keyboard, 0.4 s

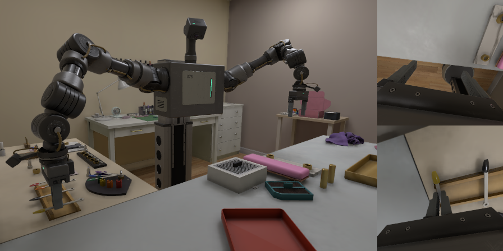R -349 327 589, 0 100 0, -64 0 77, 6. L 571 154 1230, 0 100 0, -82 0 -58, 110. Base. Camera 365, 0 18 98, 100 -2 0

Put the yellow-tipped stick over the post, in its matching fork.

R> d27 r33 w75 q6 x6
